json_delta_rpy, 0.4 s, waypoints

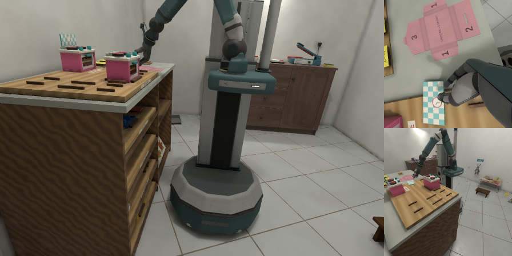R -61 -534 865, 28 -81 -52, -58 29 -76, 9, tips 15 30 125, 16 64 126, 6 43 75. Base. Camera 1148 -97 1012, -92 -6 -39, -10 99 6

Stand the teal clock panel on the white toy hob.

{"arm": {"position": {"x": -7.4, "y": 10.3, "z": -31.4}, "rotation": {"roll": 1.0, "pitch": -11.6, "yaw": -21.3}, "thumb": {"thumb_x": -0.2, "thumb_y": 0.0, "thumb_z": -0.6}, "index": {"index_x": -0.1, "index_y": -0.1, "index_z": 0.0}, "middle": {"middle_x": 0.0, "middle_y": 0.1, "middle_z": 0.2}}}
